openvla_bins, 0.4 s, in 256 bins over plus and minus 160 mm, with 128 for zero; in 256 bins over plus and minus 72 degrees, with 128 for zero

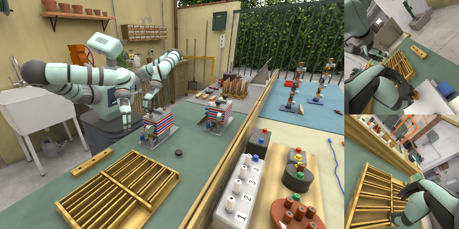R -190 47 673, -9 93 36, 28 37 -89, 38, tips 12 14 104, 20 64 105, 5 65 105. L -116 -26 847, 4 90 44, 47 -40 79, 29, tips 13 -19 104, 21 -60 105, 6 -60 105. Base. Camera 537, -3 -90 -44

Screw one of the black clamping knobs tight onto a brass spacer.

128 128 128 128 128 128 119 128 128 128 128 128 128 128 128 128 128 133 130 128 128 128 42 128 128 128 128 128 128 128 128 128 128 128 128
